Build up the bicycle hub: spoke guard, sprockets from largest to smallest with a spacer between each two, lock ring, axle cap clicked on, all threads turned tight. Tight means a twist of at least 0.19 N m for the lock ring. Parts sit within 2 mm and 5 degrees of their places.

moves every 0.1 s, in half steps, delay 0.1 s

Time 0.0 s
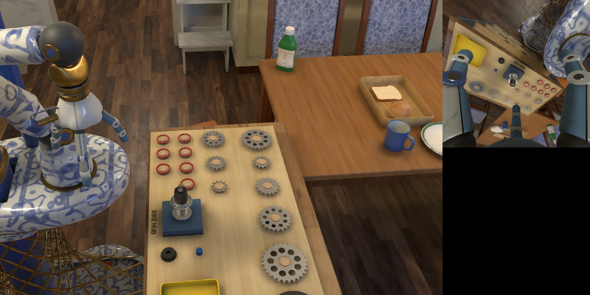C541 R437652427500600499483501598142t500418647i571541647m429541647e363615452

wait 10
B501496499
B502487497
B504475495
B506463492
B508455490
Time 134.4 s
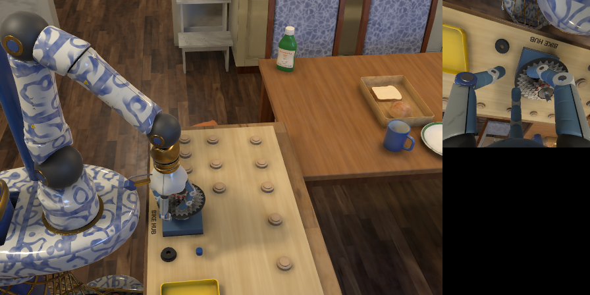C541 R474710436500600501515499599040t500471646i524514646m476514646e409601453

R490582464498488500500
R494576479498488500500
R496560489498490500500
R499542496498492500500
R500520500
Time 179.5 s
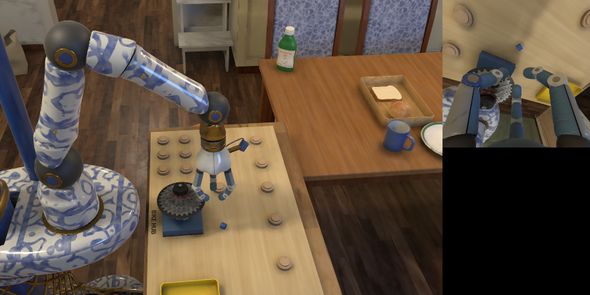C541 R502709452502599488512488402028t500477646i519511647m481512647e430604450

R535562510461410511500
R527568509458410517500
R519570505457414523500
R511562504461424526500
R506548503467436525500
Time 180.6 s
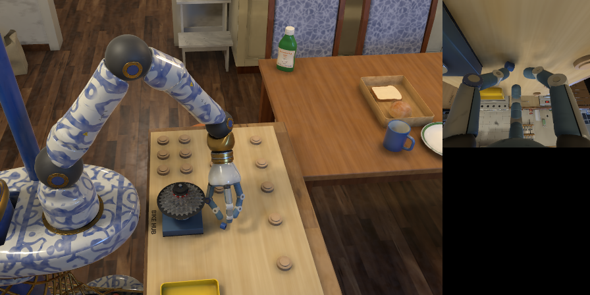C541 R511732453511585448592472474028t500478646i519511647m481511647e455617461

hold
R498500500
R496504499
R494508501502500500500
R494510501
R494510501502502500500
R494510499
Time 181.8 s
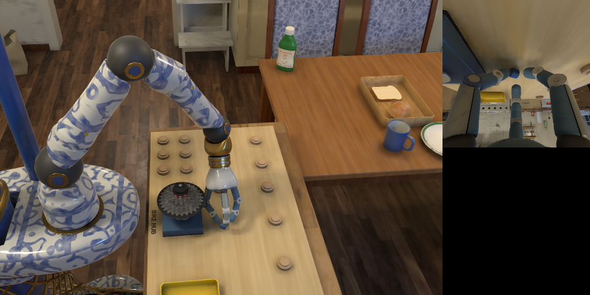C541 R509735453511586449592472472028t500478646i519511647m481511647e456618462

R498506498
R498506498
R498504498
R498504498
R500500500
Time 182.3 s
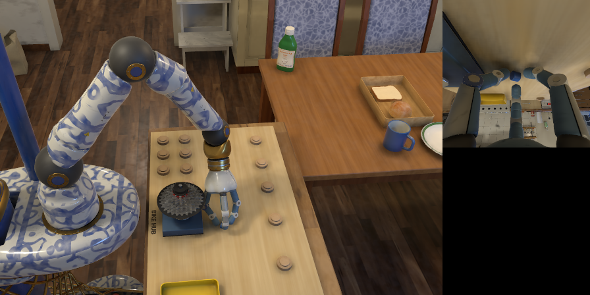C541 R508737452511586449592472472027t500479646i519511647m481511647e457618462

Rt500498501
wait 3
Rt500498501
Rt500504501i495497500m505497500
hold
Rt500505500i495497500m505497500
Rt500506500i495497500m505497500
Rt500506500i495497500m505497500
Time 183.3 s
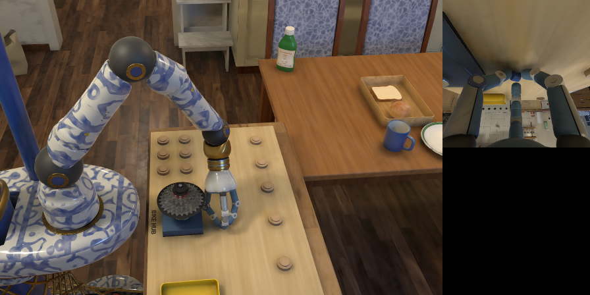C541 R508737452511586449592472472018t500483647i515509647m485508647e457618462

Rt500506500i495497500m505497500
Rt500502499i498499499m502499499
Rt500505497i494496496m507496496
Rt500506496i492495494m509495494
Ri492495496
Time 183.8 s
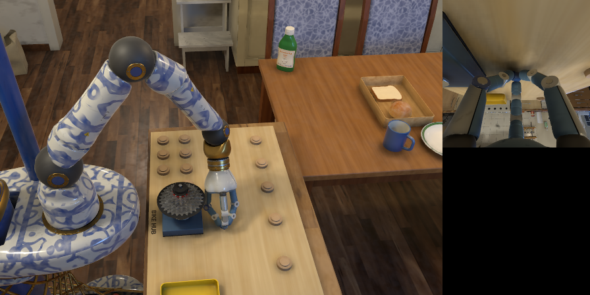C541 R508737452511586449592472472011t500487647i512507647m488507648e457618462

Ri494497497
Rm507496497
R500502500
hold
hold
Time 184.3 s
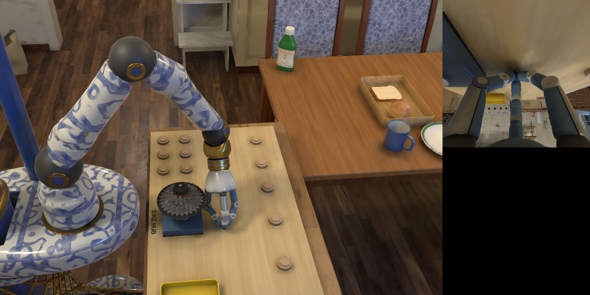C541 R508737452511585449592472472007t500489646i510506646m489506646e457618462

hold
Rt500502499i497498499m504498498
R500500498t500501500i499500500m501500500
Rt500499500i501500500m499500500
R500500498502500500500t500498500i502501500m498501500
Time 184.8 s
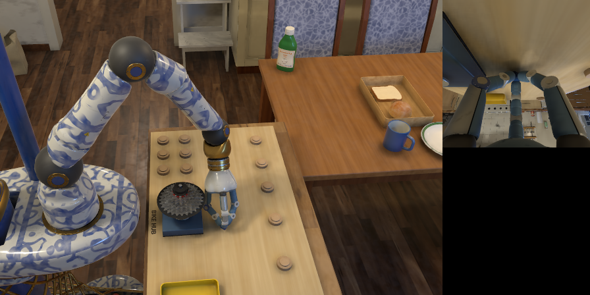C541 R508737452511585449592472472007t500489646i510506646m489506647e457618462

R500500498508502499500t500497500i502501500m498501500
R503498494514504500500t500497500i503502500m497502500
R503496492518504501500t500494500i506503500m494504500
R503496492518504501500t500494500
R501496494518504501500
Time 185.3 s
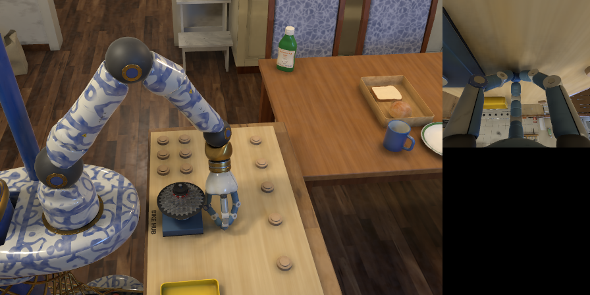C541 R509737451509590456591475468016t500484646i513508646m485508647e456617458

R501496494518504501500m499501500
R501498496512504500500
hold
hold
hold
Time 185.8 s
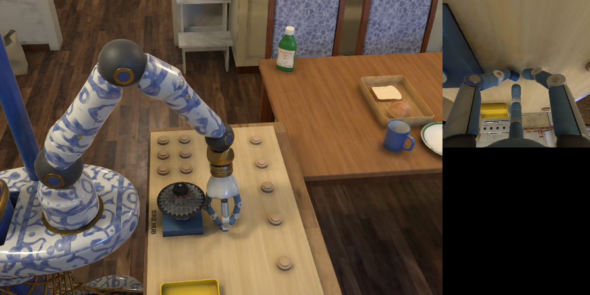C541 R509736451508594467590480463024t500480646i517510646m482510647e454615453

R500500498
hold
hold
hold
R498500500502506498500
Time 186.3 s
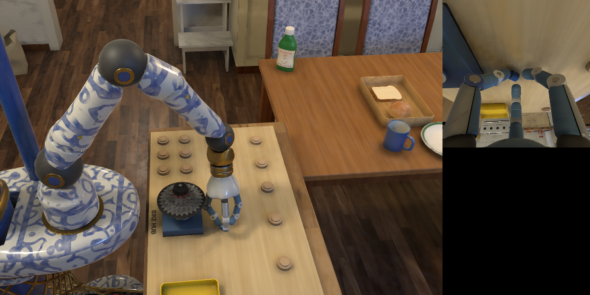C541 R509736450508594467590480463024t500480646i517510646m482510647e454615453

R498500498505516497500
R497500495507522495500
R497500493509524495500t500500501
R497500495507520497500
R500502498
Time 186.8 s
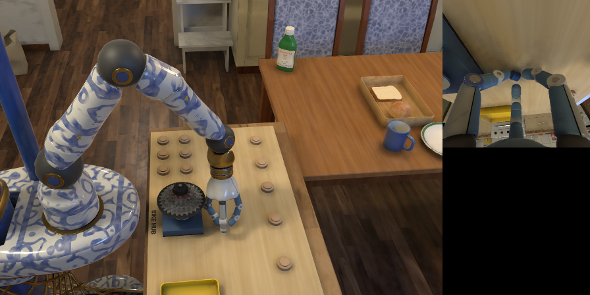C541 R508736450506595471584479449024t500480646i517510646m482510647e453615452

R500504500
R500504500
R500504500
R500504500
R500500500t500499500
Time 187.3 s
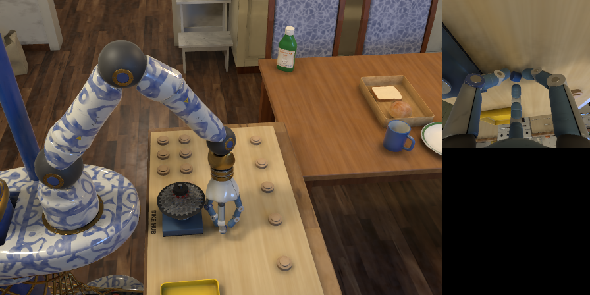C541 R508737450505596471581480446024t500480647i517510646m482510647e454615452

hold
hold
Rt500499500
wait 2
Rt500501500m501499500
R500502500t500505500i497498500m504498500
Rm504498500
Rt500505500i497498500m505498500
Rt500505500i497498500m505497500
Rt500505500i496498500m505497500
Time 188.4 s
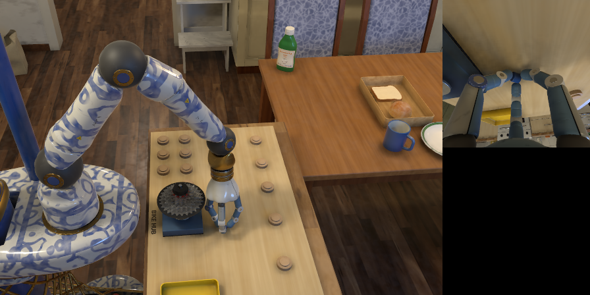C541 R508737450505596471582480446017t500484646i515509646m485509647e454615452

Rt500501499i499499499m503498498
Rt500503498i495497497m507496496
Rt500505497i494496496m508495495
Rt500504498i495497498m506497497
Ri496498499m504498498
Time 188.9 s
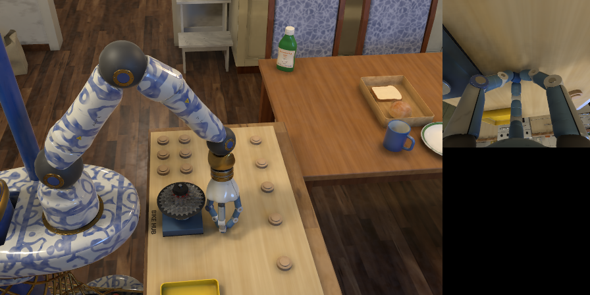C541 R508737450505596471581480446013t500486646i513508646m487507647e454615452

R500496500t500503499
R500492500i496498498
R500488498t500502499
R502484498502500500500t500502499i496498498m504498498
R505482507509502508500i498499499
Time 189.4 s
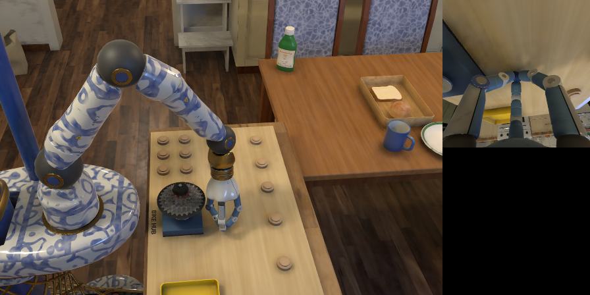C541 R508736449505596471582480446008t500488646i511506645m489506645e453615452

R507484516516502515500
R510486524521502520500t500499501i502501502m498501502
R508488524519502518500t500501501i500500502m500500502
Rt500502502
R501498504t500503501i497498501m503498501
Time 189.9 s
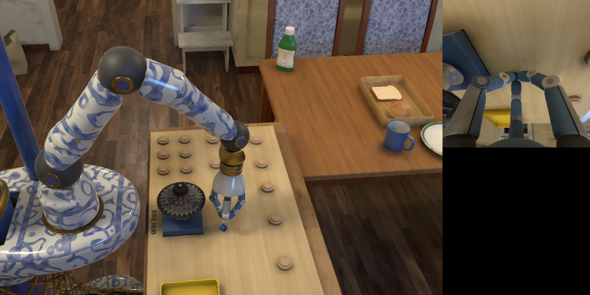C541 R509732454493598484582497443007t500489646i511506646m490506646e455616447

Rt500504500i496498500m504498500
Rt500505500i496498500m504498500
Ri495497500m504498500
R499500496504502499500t500493500i504502500m495502500
R496502489512508500500t500487499i509505499m490505499
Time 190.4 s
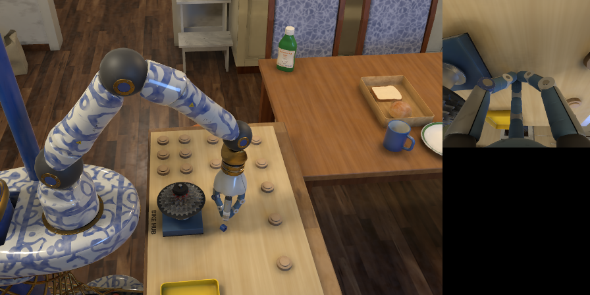C541 R510732455492599485582498443000t500493648i508505647m493505648e456616446

R493504483518512499500t500486499i511506499m489506499
R491506482520512500500
R491506484520512500500t500496500
R493506484520512500500
R495504485516510501500
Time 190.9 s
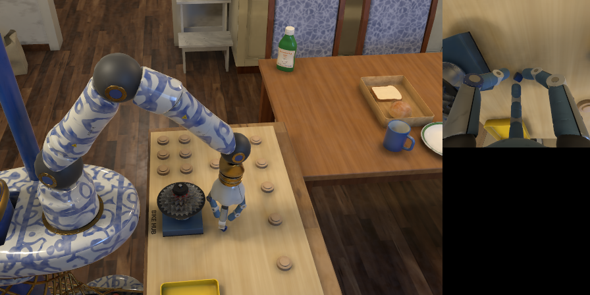C541 R508733451491600500576507436025t500478647i518510647m482510647e454616439

hold
hold
hold
hold
R498502500500502500500
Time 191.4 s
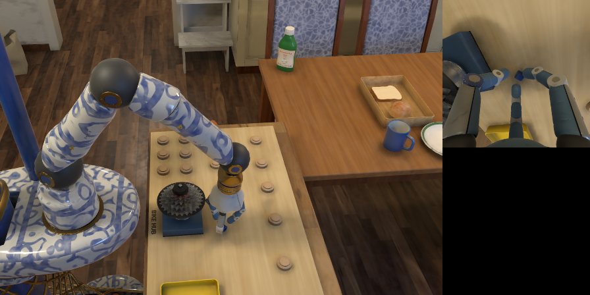C541 R507734450491599508574512433027t500478647i518511647m482511647e453616436

R498506502500506500500
R496508501500508500500
R496510501500510500500
R496510501500508500500
R498508502
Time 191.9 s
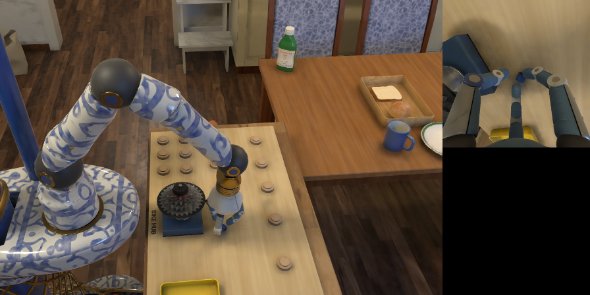C541 R507736450492599508569512429027t500478647i518511647m482511647e454616436

R498508502
R498508502
R498506502
R498504502
R500504500
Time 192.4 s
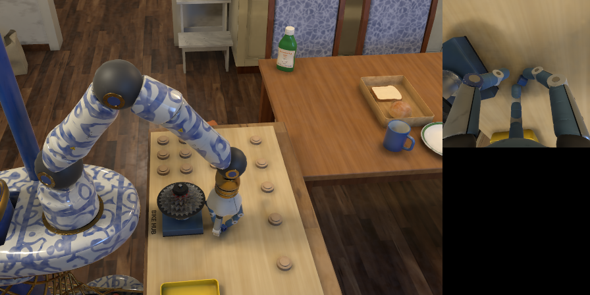C541 R506738450492599509569512428027t500478647i518511647m482511647e455617436

R500506500
hold
R500500500
hold
hold
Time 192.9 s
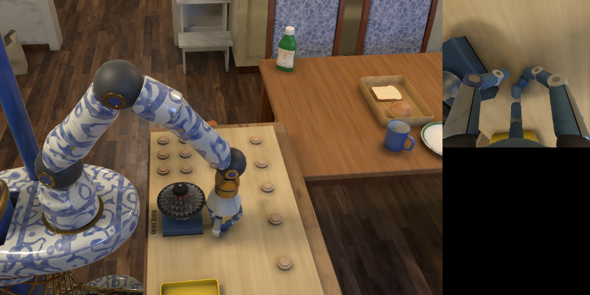C541 R506738450492599508569512428026t500478647i518510646m482510647e455617436

hold
Rm499501500
Ri501501500
hold
hold
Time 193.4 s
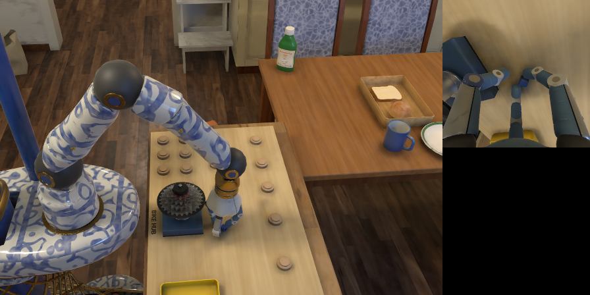C541 R506738450492599509569512428027t500478647i518510646m481511646e455617436

R502498498
hold
R502500498
Rt500503500i498499500m502499500
Rt500505500i496498500m504498500
Rt500505500
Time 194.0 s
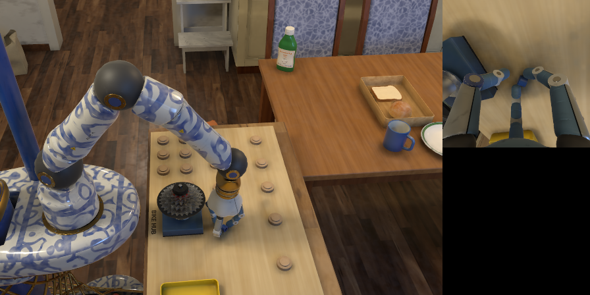C541 R506738450492599509569512428026t500480647i518511646m482511646e455617436

Ri496498500m504498500
Rt500503499i497498499m503498499
Rt500505497i493496496m507496496
Rt500506497i491495495m509495495
hold
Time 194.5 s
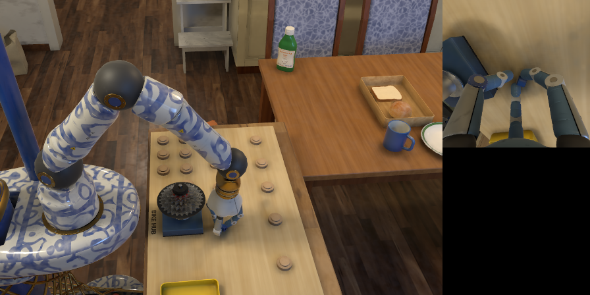C541 R506738450492599509569512428017t500485646i515508646m485508646e455617436

Rt500504499i491497497m509497497
Rm509498497
Ri491498497
Rt500493503i499502501m501503501
Rt500493503i499503501m501504501
